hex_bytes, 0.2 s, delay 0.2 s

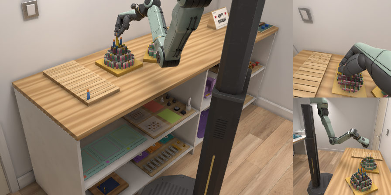R -134 665 1620, -43 86 -28, -59 -3 81, 0, tips 20 48 149, 22 64 151, 8 53 80, -13 50 72. Base. Camera 914, 2 56 83, 100 -4 0

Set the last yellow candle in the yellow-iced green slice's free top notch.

6B69117E68027FF7E6FF4800800800800800800800800800800800800800800800
